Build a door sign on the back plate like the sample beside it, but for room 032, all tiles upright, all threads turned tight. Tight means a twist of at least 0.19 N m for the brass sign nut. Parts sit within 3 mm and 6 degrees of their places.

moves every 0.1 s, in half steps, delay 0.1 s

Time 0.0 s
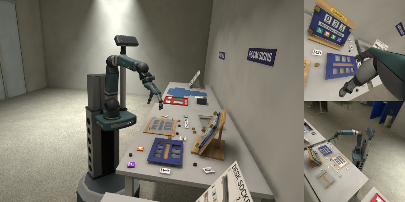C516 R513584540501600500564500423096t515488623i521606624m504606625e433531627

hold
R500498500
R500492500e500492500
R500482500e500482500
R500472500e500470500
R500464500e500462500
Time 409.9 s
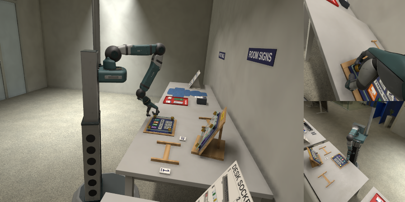C516 R513640637500600499594500534020t517522606i518570607m506543574e518505633

Ri491507502
Ri491509502
Ri491510502
hold
Ri490511502
Ri490512502
Ri490513502
R515498476i490514502
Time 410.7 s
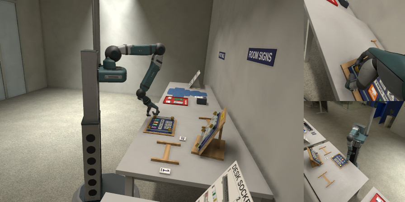C516 R513640637500600499594500533019t517522606i517569607m506543574e518505633

R517498475i489514502
Ri489514502
Ri490510501
R505504495i491503500
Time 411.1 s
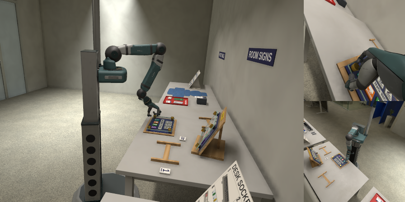C516 R515639633500600501595499530026t517522606i515582609m506543574e519504631

R500506508i492499499
Ri493496499
R501504496i494494499
Ri495492499
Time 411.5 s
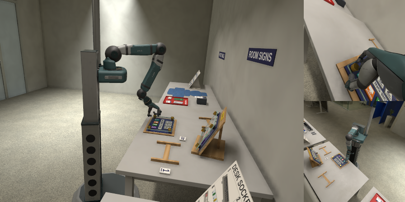C516 R515639634501600501595499530026t517521606i515581609m506543574e519504631

Ri495492499
R497506507500500502500i496492499
R499506506i496493499
R499506504500498502500i496494499
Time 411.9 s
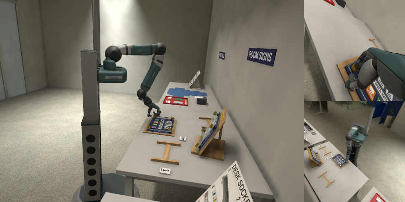C516 R515639635500600502595499530022t517522606i516574608m506543574e518504632

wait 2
R496504499500500502500
hold
R496504501
Ri495498500
R496504501
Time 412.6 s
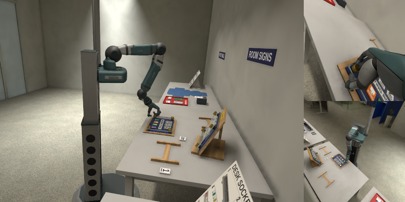C516 R515639636500600502595500531021t517522606i516572607m506543574e518504633

hold
hold
R504490503498498502500
R510476500
R516472470496506499500i495498499
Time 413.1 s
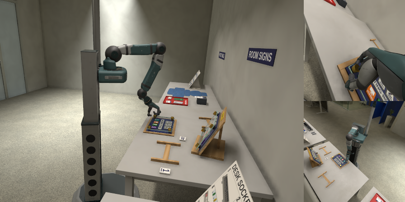C516 R516637636499600501595501531020t517522606i516571608m506543574e518501632

R515480434498520500500i499501499
R513490403500532500500i500501499
R507496389500538500500
R498500384498538500500
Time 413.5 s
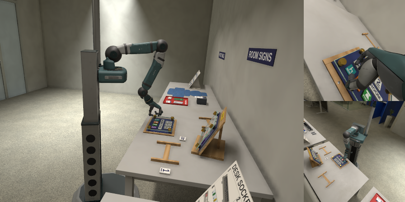C516 R518634619499600500599501513021t517522606i517572607m506543574e521499616

R490500382498540500500
R482500382498542500500
R475500385500542500500
R464500389498542500500
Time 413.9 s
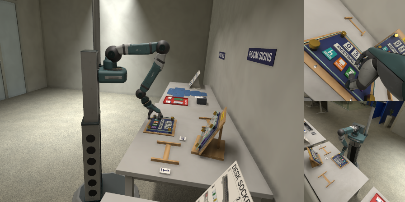C516 R515635596499600500599501484021t517522606i517572607m506543574e521501592

R459500394498540500500
R460500413498534500500
R466500434498526500500
R479500463498514500500
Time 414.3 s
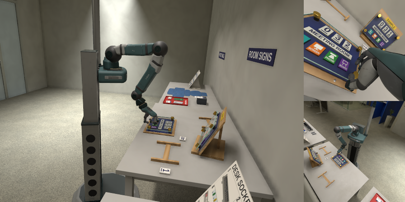C516 R508634579500600500592500461021t517522606i517572607m506543574e516502572

R490500486500506502500
hold
hold
R499504516498494500500
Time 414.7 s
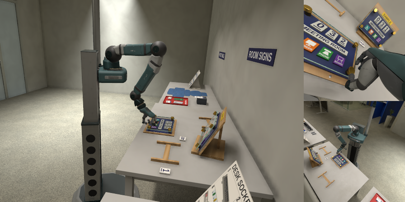C516 R506634577499600500591501458021t517522606i517572607m506543574e515502569

R496508532498488498500
R491520535500488500500
R489528524500494500500
R491522504500500500500
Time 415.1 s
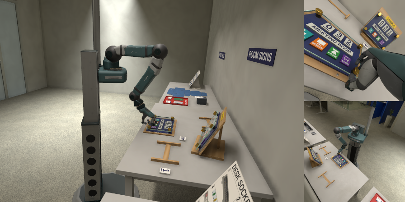C516 R505638583500600499593500464021t517522606i517572607m506543574e518508574

R493510493500504498500
R496504487500506500500
R496502487500506500500
R497500485500506500500
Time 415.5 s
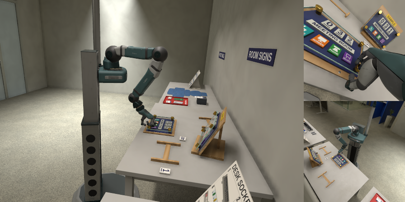C516 R505639582500600499592500462021t517522606i518573607m506543574e517510572

R497500483500506500500
R499500484502506500500i498499501
R499500485
hold
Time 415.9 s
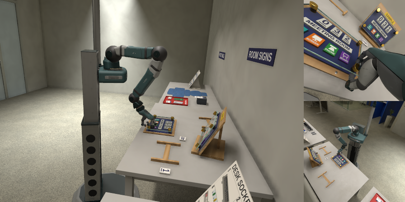C516 R505639579500600500591500459022t517522606i516573608m506543574e516509570

Ri499498500
hold
hold
R507502495
R513500494
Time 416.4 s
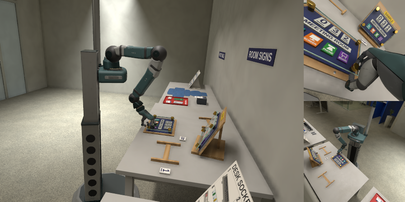C516 R505639578500600500591500459021t517522606i517573608m506543574e516509569

R515500507500496500500
R512500525500490500500
R496500532500490500500
R483500525500494500500i499501500
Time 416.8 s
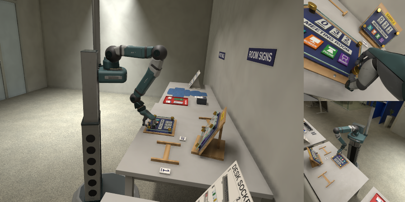C516 R507639581500600500593500463021t517522606i517571608m506543574e517509573

R480502508500500500500
R487502493500504500500
R492500488500506500500
R496500487500506500500
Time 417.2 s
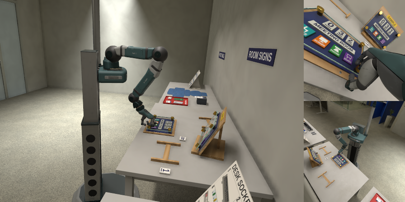C516 R504639582500600500593500463021t517522606i517572607m506543574e517510573

R497500483500506500500
R498500479500506500500i498501501
R500500478502506500500
R500500478502508500500i497502501
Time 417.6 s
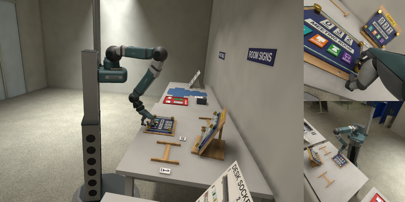C516 R505639581500600499592500461021t517522606i519572607m506543574e516510571

hold
Ri496502501
hold
Ri495502501
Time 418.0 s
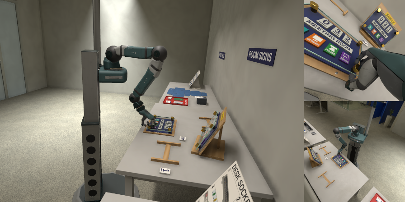C516 R505639580500600499592500460021t517522606i519572607m506543574e516509570

R496500489
R499500496502502498500i494503501
R503500505502500498500i494503502
R504500511502496498500i494502501
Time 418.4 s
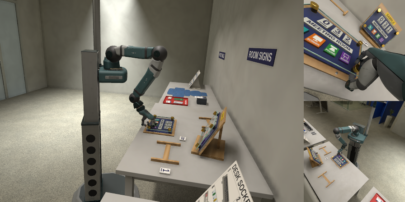C516 R505639580500600499592500461021t517522606i517572607m506543574e517509571

R505500515502496500500i495502501
R499502516
R492502511500498500500
R488502500500502500500i496499500
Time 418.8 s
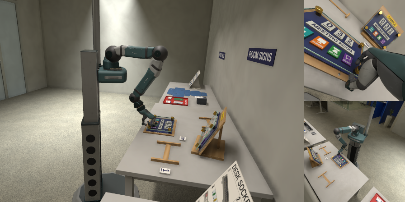C516 R506639583500600500593500463022t517522606i516575608m506543574e518510574

R490502490500504500500
R494502487500506500500
R497502485500506500500i497498499
R497502483502506502500
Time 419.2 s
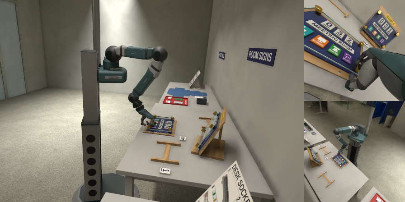C516 R504639582501600500592499461022t517521606i516574608m506543574e517510572

R497502481502506502500i497498500
R496502481502506500500
R495500483
R495500483502506500500i496499500
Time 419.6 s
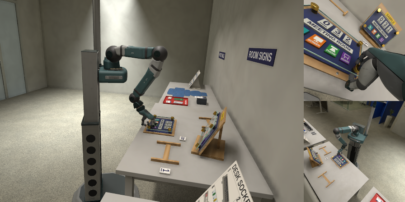C516 R505639580500600499592500460021t517521606i517572607m506543574e516509570

hold
hold
hold
R506502501498500500500
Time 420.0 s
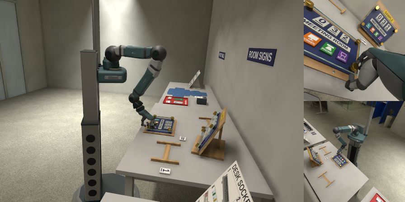C516 R505639578500600500591500458021t517522606i516573608m506543574e515509569

R513502498498496500500
R517502509498490500500
R513500527500488500500
R496500532500490500500
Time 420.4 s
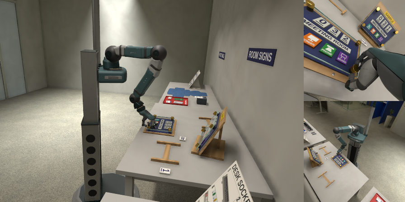C516 R507639579500600499592500462020t517522606i517571607m506543574e517508572

R481500525500494500500i496500500
R478500508500500500500i496500500
R487502495500504500500i496500500
R494502489500506500500
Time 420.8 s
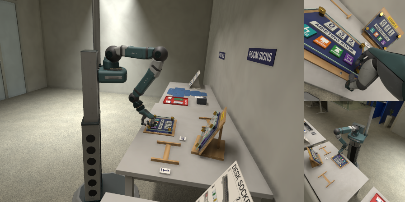C516 R504639583500600499593500464021t517522606i516572608m506543574e518511573

R496502487500506502500
R495500483500506502500i496501500
R496500479500508500500
R496500477
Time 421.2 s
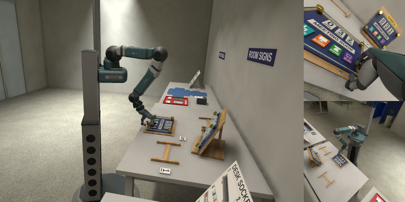C516 R504639582499600498593500463020t517522606i517570607m506543574e517510572

R497498475502508498500i495504501
R496498477
R496500491502500500500i494504502 B500500500
Ri493505502
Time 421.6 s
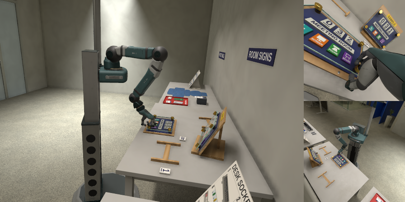C516 R505640581499600498593500463020t517522606i518569606m506543574e517510572

hold
R496500489502506498500i493505503
R496500489
Ri494506503
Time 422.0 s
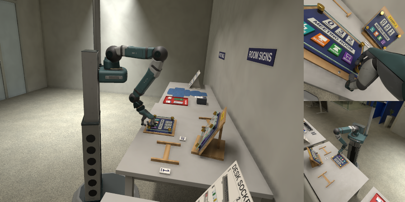C516 R505640582499600497594500465020t517522606i517570607m506543574e517510572

R501496494502504498500
R506490501504502499500i493506503
R508478502505504497500
R506466503507506497500i497500499
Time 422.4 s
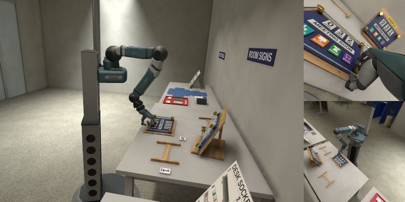C516 R505638582500600499593500464023t517522606i516576610m506543574e517507573

R503470505504506499500i500496497
Ri501495497
hold
hold
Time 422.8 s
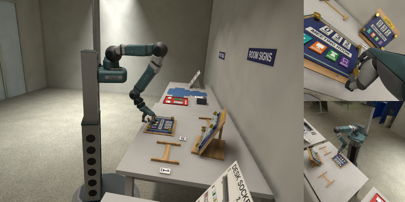C516 R506634583501600501592500462021t517521606i517573608m506543574e517503574

hold
R500500498
B502500500
B512500500
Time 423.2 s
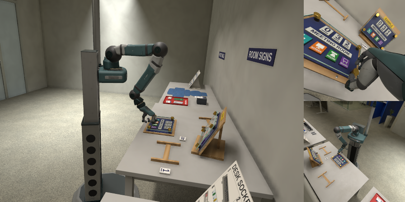C516 R506634582501600501592500462021t517521606i517572607m506543574e517503574

B527500500
B543500500
B553500501
B556500501
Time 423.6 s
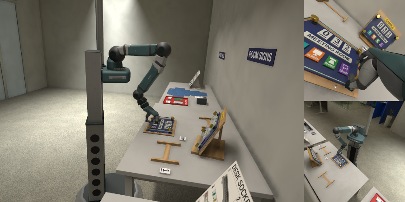C516 R518634585501600501592500462021t517521606i517572607m506543574e532503577

B551500501
B539500500
B523500500
hold
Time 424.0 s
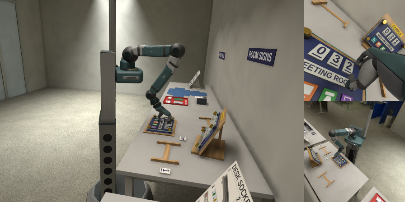C516 R537634589500600501592500462021t517521606i517572607m506543574e548503580

hold
hold
hold
hold
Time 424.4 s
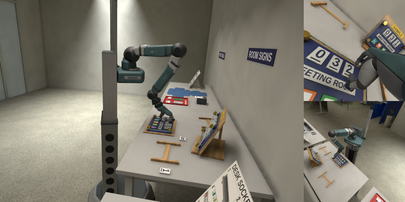C516 R537634589501600501592500462021t517521606i517572607m506543574e548503580

hold
hold
hold
hold
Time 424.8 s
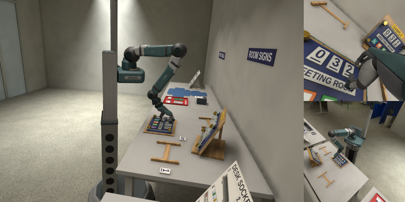C516 R537634589501600501592500462021t517521606i517572607m506543574e548503580

R508500481500506500500
R514500460500512500500
R518502438500516500500
R518502428498518502500
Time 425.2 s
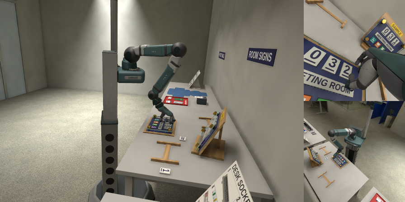C516 R539634584501600501590500457021t517521606i517572607m506543574e546501575

R515502434498516502500
R510500447500512502500
R504500470500508500500
R500500488
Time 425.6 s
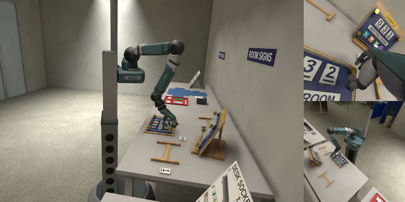C516 R542634572500600500585501448021t517522606i517572607m506543574e541498568

hold
hold
R499504516498494500500
R496510534498488500500
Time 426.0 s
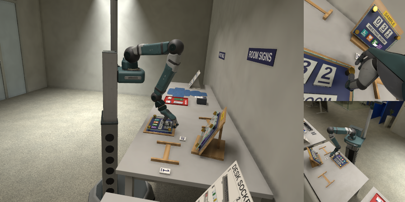C516 R542634572500600500586500448021t517522606i517572607m506543574e541499568

R493520535500490500500
R491528525500494500500
R491522506500500500500
R491512494
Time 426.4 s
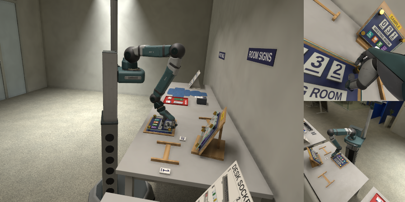C516 R540639577500600499588500452021t517522606i517572607m506543574e544505571

R492502486500506500500
R493500482500508500500
R494500478500508500500
R494500478502506500500
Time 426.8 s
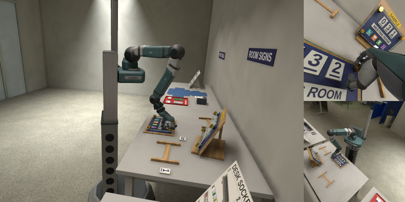C516 R540639575500600499586499450022t517522606i518574608m506543574e543505568

R495500485
R495500493502504500500i499496500
Ri499496500
Ri499496500
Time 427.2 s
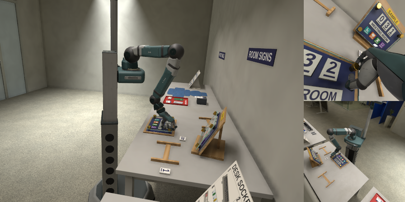C516 R540639572500600500585500448022t517522606i516574608m506543574e542505567

R496502499i500496499
R505502497500500500500i500495499
R513500494
R517500507500496500500
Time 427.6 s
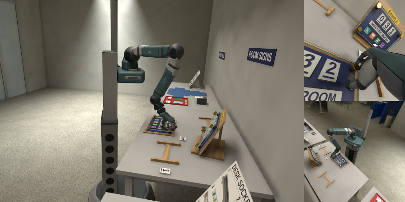C516 R541639572500600500585500448020t517522606i517570607m506543574e542504567

R514500523500492500500i499499500
R498500530500490500500i500502500
R485500528
R481500513500500500500i500502500
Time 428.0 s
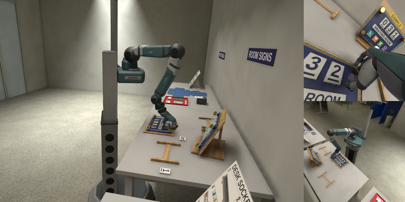C516 R541639577500600500588500453020t517522606i517570607m506543574e544505571

R486500497500504500500
R490500486500506500500
R494500480500508500500
R496500477500508500500
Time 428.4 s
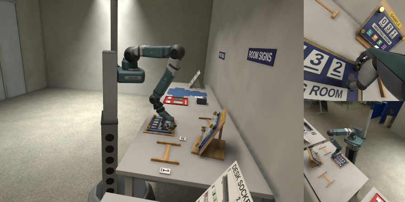C516 R540639576500600499587500450020t517522606i519570607m506543574e543506569

R499498475i498502501
R498498477i497503502
R496498479502506498500i495505502
R496498479i494506502
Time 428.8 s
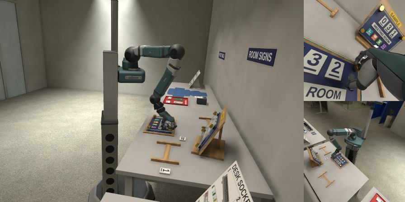C516 R540639575499600499587500450019t517522606i521568607m506543574e543505568

Ri493506502
R496500491502500500500t500501500 B500500500
Ri492506502
R496500489502504498500i493506502
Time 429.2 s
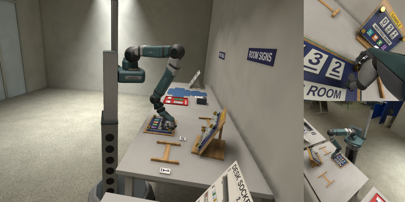C516 R540639576498600498588501453019t517522606i519570607m506543574e543505569

Ri493506502
Ri492506502
R496500489
R498498498505508495500i492506502
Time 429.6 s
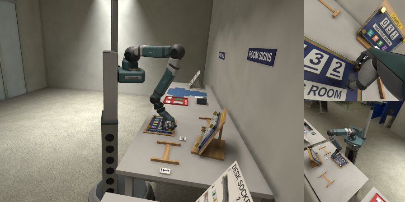C516 R540640576498600498588500452019t517523606i517570607m506543574e543505569

R502498500507508495500i492506503
R506498501i493506502
R510500502502502498500
hold
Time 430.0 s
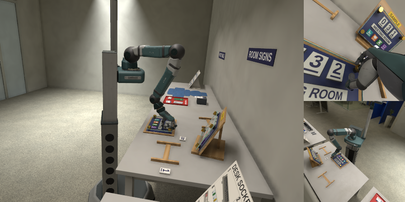C516 R541639577501600501587500450021t517523606i516575609m506543574e544505570

Ri494501500
R500502500i494499500
Ri495497499
R500502500
